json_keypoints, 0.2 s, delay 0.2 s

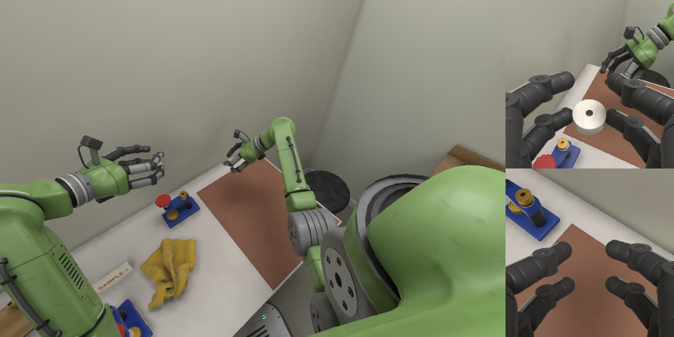R 601 -201 1067, 44 55 -71, 78 -63 -1, 28, tips 18 -22 147, 18 22 146, -18 22 147, -18 -22 147. L 511 30 1283, 54 -73 -41, -81 -59 0, 27, tips 18 21 147, 18 -21 147, -18 -22 147, -18 22 146. Base. Head -27 50. Camera 102 -40 1648, 57 -29 -77, -46 -89 0
{"right": {"points": [548.8, -267.0, 1152.6, 582.5, -185.9, 1067.3, 619.9, -215.9, 1067.1], "thumb": [18.1, -22.4, 146.7], "index": [18.4, 21.6, 146.4], "middle": [-18.4, 22.1, 146.9], "ring": [-18.4, -22.3, 147.0]}, "left": {"points": [445.9, 118.3, 1332.5, 491.9, 16.4, 1283.1, 529.4, 43.9, 1283.2], "thumb": [18.5, 21.5, 146.7], "index": [18.4, -21.1, 146.6], "middle": [-18.4, -21.9, 146.7], "ring": [-18.4, 21.7, 146.5]}, "base": [0.0, 0.0, 0.000], "head": [-0.473, 0.874]}

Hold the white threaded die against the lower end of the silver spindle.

{"right": {"points": [548.7, -264.9, 1153.2, 582.3, -184.1, 1067.7, 620.0, -214.3, 1067.5], "thumb": [18.1, -22.8, 146.4], "index": [18.4, 21.7, 146.3], "middle": [-18.4, 22.0, 147.0], "ring": [-18.4, -22.3, 147.2]}, "left": {"points": [445.8, 120.6, 1332.3, 491.7, 18.5, 1283.1, 529.4, 46.1, 1283.2], "thumb": [18.5, 21.0, 146.5], "index": [18.4, -21.0, 146.7], "middle": [-18.4, -13.0, 143.8], "ring": [-18.4, 13.3, 144.1]}, "base": [3.7, -16.6, -0.004]}
